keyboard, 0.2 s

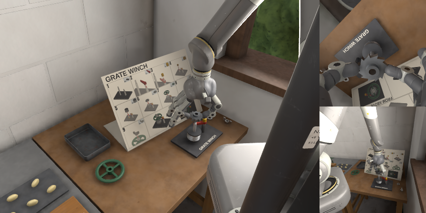R 149 594 733, 1 100 -1, -100 1 -8, 45, tips 0 -36 159, 30 95 176, 0 33 160, -30 97 175. Base. Camera 726, 1 60 80, 100 -2 0

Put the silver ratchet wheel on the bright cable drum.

> x15
